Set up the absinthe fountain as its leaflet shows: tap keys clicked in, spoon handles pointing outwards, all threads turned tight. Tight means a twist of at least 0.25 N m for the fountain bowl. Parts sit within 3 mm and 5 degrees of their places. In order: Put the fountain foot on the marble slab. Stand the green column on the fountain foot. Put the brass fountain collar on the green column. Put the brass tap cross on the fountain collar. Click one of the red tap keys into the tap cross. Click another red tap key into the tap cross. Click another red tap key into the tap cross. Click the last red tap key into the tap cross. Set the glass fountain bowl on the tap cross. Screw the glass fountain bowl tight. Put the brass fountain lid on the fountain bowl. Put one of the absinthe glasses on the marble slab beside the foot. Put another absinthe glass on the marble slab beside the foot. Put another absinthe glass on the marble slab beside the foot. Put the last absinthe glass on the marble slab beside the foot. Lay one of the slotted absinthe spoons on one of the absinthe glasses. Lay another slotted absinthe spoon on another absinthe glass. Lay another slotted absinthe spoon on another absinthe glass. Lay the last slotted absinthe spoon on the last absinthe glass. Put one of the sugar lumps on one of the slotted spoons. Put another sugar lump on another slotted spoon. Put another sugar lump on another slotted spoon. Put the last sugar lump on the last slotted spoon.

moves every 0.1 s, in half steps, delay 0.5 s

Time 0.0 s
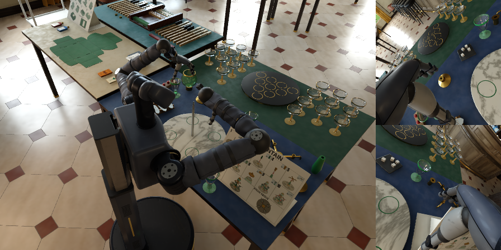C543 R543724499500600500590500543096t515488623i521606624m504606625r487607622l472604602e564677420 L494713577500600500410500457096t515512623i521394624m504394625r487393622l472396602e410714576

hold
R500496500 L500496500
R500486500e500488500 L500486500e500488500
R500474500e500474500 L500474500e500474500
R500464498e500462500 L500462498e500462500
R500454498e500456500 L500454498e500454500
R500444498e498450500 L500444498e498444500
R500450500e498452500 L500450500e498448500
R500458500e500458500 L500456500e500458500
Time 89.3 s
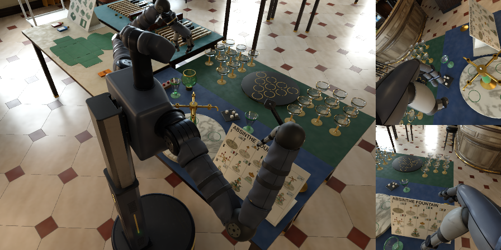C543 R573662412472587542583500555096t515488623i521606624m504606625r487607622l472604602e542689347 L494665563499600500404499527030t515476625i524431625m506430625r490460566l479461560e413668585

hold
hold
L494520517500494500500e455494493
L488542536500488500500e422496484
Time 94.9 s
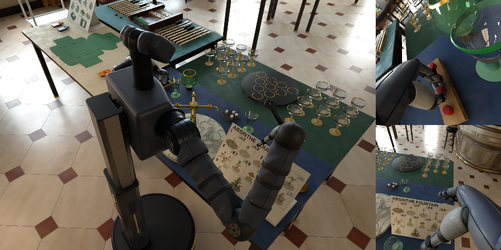C543 R573662412472587541583500555096t515488623i521606624m504606625r487607622l472604602e542689347 L459781653500600500428500430009t516465624i524443625m507440625r491460561l479461555e417718563

L502496500r499499499l500499499
hold
Lr500498499l500499499
L501488490500504500500
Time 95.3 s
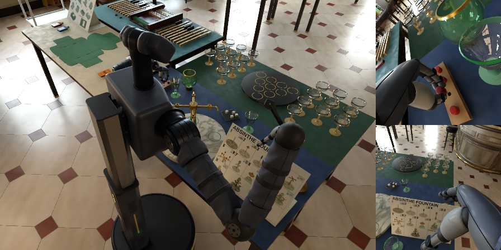C543 R573662412472587542583500555096t515488623i521606624m504606625r487607622l472604602e542689347 L459774653500600500428500430009t515466624i524443625m506440625r491460558l479460553e414717563

L503466474500510500500
L507440453500516500500
L511420432500524500500
L516414420500530500500t502486496i498506498m499507497
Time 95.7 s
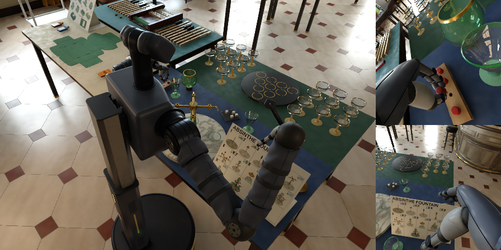C543 R573662412472587541583500555096t515488623i521606624m504606625r487607622l472604602e542689347 L459772653500600500428500430009t516466625i524443625m506440625r490459557l479459551e413717564

L521420411500534500500t502485495i498507498
L530434402498536500500t502484495m500508497
L535446394498540500500
L538454389498542500500t501485495i499508497
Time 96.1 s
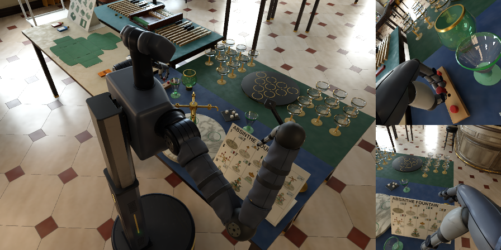C543 R573662412472587541583500555096t515488623i521606624m504606625r487607622l472604602e542689347 L460765647500600500424500435009t516466625i524443625m506440625r490457556l478458551e408717561

L540456387500542500500
L540458387500544500500
L540458385498544500500
L540458387498544500500
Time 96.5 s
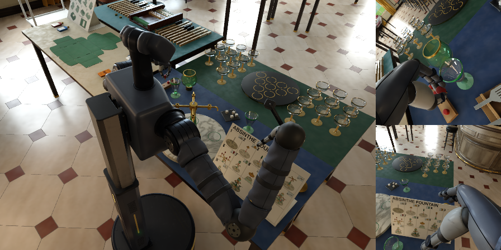C543 R573662412472587541583500555096t515488623i521606624m504606625r487607622l472604602e542689347 L464748628500600501411500455009t516465625i524442626m506440625r490457556l478458551e397715557

L540458387498546500500e507494511
L540458387500550500500e514492521
L538456385500552500500e519486530
L536454385498554500500
